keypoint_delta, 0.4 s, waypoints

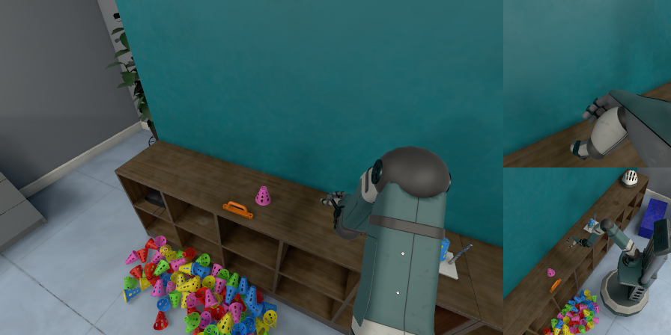R 310 674 608, -36 57 74, 90 -1 44, 46, tips 15 17 124, 21 77 126, 4 77 125. Base. Camera 834, 0 65 76, 100 0 0

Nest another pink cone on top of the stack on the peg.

R382509582466498459456498491t500499500i500500500m500500500 B500500500
